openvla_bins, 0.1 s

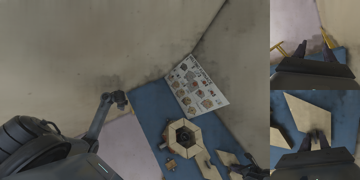R 658 509 671, 0 42 91, 96 -27 13, 30. L -99 130 848, 0 41 91, 9 -91 41, 57. Base. Camera 858, 0 -41 -91

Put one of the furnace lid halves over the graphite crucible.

128 128 128 128 128 128 0 128 128 128 128 128 128 154 128 128 128
